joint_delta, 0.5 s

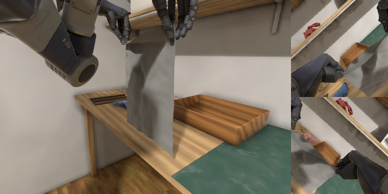R joints -56 68 38 130 -47 -115 -41, 422 -115 1117, 28 5 -96, 94 17 28, 0, tips 15 43 125, 23 51 126, 4 49 126, -13 47 122, -28 49 110. L joints 32 73 -43 131 47 -116 50, 422 122 1117, 28 -5 -96, -95 17 -28, 0, tips 13 -43 125, 23 -53 126, 5 -48 125, -12 -47 122, -27 -49 110. Torso joints 554. Base. Camera 143 -398 1070, 56 78 -27, 81 -58 1

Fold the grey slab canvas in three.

R499501497504497497498501t503530485i496482492m501492495r500500500l500500500 L499502505502506494503500t506470486i496521491m500507496l500500500 B455500501
